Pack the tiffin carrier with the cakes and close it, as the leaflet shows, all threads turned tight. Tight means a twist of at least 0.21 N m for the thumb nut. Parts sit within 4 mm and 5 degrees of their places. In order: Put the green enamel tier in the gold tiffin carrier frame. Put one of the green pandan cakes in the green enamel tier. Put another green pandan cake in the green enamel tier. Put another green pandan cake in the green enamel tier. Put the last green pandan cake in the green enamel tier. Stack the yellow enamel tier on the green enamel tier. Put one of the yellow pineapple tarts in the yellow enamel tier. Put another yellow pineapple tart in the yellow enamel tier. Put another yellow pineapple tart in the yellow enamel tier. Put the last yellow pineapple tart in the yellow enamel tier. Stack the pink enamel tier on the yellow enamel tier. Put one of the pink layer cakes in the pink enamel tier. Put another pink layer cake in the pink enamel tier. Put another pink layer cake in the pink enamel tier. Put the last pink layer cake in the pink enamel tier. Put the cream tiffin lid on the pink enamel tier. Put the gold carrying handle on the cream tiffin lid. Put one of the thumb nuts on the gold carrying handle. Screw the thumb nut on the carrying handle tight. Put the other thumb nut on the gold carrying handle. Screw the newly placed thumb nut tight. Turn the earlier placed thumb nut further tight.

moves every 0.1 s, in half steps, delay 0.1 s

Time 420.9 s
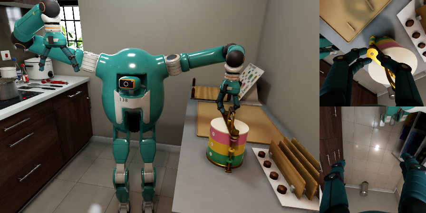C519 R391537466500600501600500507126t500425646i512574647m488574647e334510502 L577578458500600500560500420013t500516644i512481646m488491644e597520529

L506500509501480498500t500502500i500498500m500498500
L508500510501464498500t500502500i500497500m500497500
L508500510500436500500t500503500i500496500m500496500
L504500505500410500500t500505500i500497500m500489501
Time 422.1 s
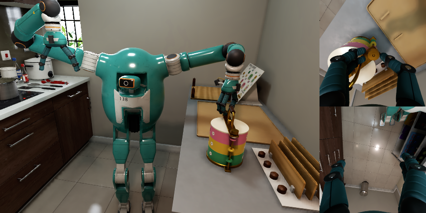C519 R391536466500600500600499507126t500425646i512574647m488574647e334509503 L579577459501600499575500566032t500525645i512476647m488476647e597519531

L501494498498496499500
hold
Lt500497500i500504500m500504500
L500500500t500496500i500505500m500505500
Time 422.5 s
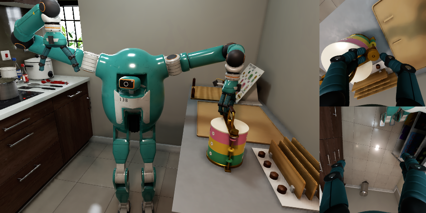C519 R391536466500600501600500507126t500425646i512574647m488574647e334510502 L579578459501600500568499573032t500525645i512476647m488476647e597520531

Li500505500m500505500
Lt500501500i500505500m500505500
Lt500499500i500501500m500501500
Lt500491497i500506498m500506498
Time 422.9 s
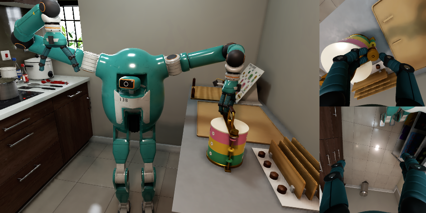C519 R391536466500600501600500507126t500425646i512574647m488574647e334510502 L579578459501600500568499573025t500523645i512481647m488481647e597520531

Lt500478492i500514494m500514494
Lt500469485i500523490m500523490
Lt500468483i500523489m500523489
Lt500468483i500524489m500524489
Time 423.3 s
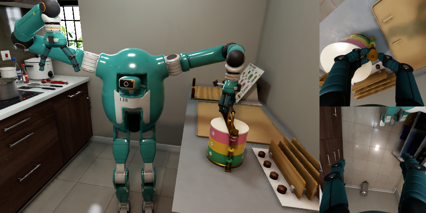C519 R391536466500600501600500507126t500425646i512574647m488574647e334510502 L579578460501600501568499573017t500519644i512485645m488485645e597520531

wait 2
L499498497500516500500
L499498497500534500500
L498498499500540500500
L497498501499536502500m500521490
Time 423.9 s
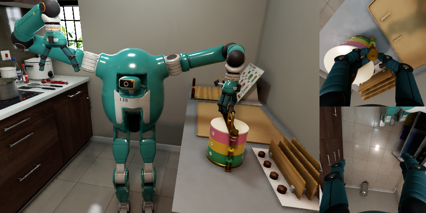C519 R391536466500600501600500507126t500425646i512574647m488574647e334510502 L579578459501600500579499561016t500519644i512485646m488487645e597520531

L497498501500522500500
L497498501500508500500i500525488m500518491
hold
hold
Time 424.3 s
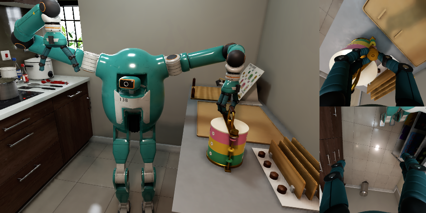C519 R391536466500600501600500507126t500425646i512574647m488574647e334510502 L579578459501600500587499550016t500519644i512484646m488488645e597520531

L497498501500518500500
L497498501500534500500t500470484m500517492
L497498501500540500500
L497498501500538500500
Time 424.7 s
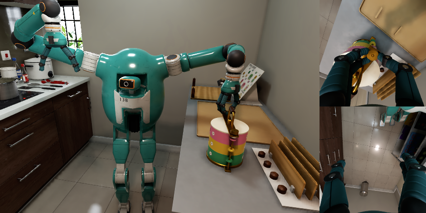C519 R391536466500600501600500507126t500425646i512574647m488574647e334510502 L579578459501600500593499536015t500518644i512484646m488488645e597520531

L496498502500524500500
Lt500471485i500525489m500515493
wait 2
Lt500485494i500513495m500508497
Lt500501500i500501500m500501500
Lt500501500i500499500m500498500
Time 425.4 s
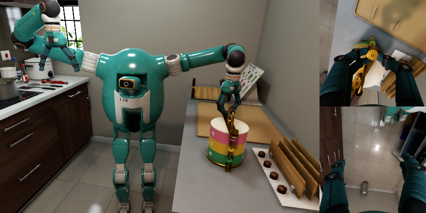C519 R391536466500600501600500507126t500425646i512574647m488574647e334510502 L579578459501600500597499523016t500519644i512483646m488489645e597520531

Lt500502500i500498500m500497500
L498500503500502500500t500502500i500496500m500496500
Lt500503500i500495500m500491500
Lt500504500i500495500m500489501
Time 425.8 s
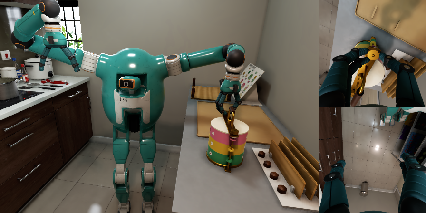C519 R391536466500600501600500507126t500425646i512574647m488574647e334510502 L579578459501600500598499522023t500523645i512480646m488485645e597520531

Lt500504500m500489501
Lt500501500m500495501
hold
L500484500
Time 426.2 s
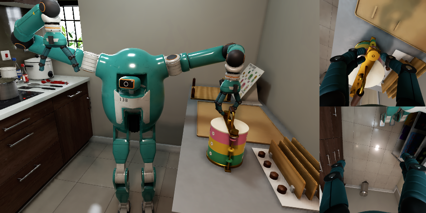C519 R391537466500600501600500507126t500425646i512574647m488574647e334510502 L579578459501600500598499522034t500527645i512476646m488475646e597520531

L500458500
L504444521
L512448557
L518458586
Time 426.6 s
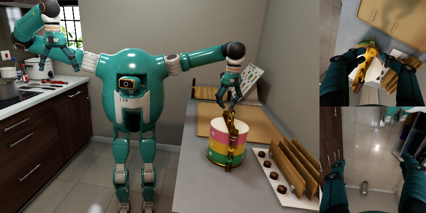C519 R391537466500600501600500507126t500425646i512574647m488574647e334510502 L579569463501600500598499522033t500526645i512476646m488475646e597518533

L521472601
L520480606e482484611
L521482604
L518484590
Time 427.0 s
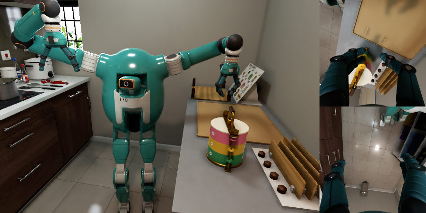C519 R391537466500600501600500507126t500425646i512574647m488574647e334510502 L584563485501600499598499522033t500526645i512476646m488475646e595513555

L516488570
L510492546
hold
hold
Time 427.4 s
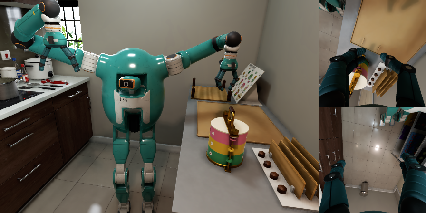C519 R391536466500600501600500507126t500425646i512574647m488574647e334510502 L587561499501600500598499522033t500526645i512476646m488475646e589512572

hold
hold
hold
hold
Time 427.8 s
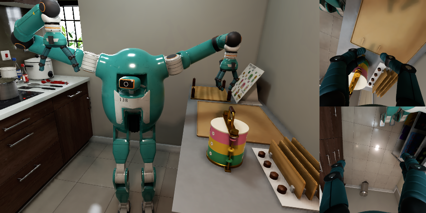C519 R391536466500600501600500507126t500425646i512574647m488574647e334510502 L587561498501600500598499522033t500526645i512476646m488475646e589512572

L500500500
hold
hold
hold
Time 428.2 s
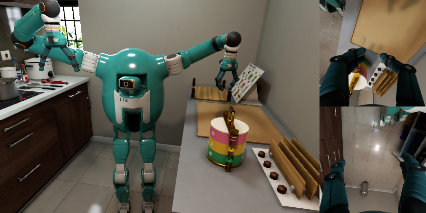C519 R391536466500600501600500507126t500425646i512574647m488574647e334510502 L587561498501600500598499522033t500526645i512476646m488475646e589512572

hold
hold
hold
